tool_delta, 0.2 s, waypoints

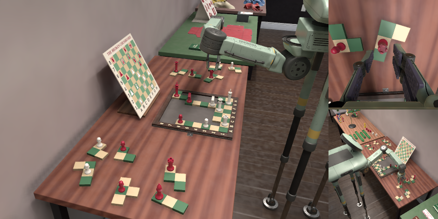R 281 645 1520, 0 100 0, 93 0 -36, 39. Base. Camera 731, 0 53 85, 100 -1 0

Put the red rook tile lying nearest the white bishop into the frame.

R499500505
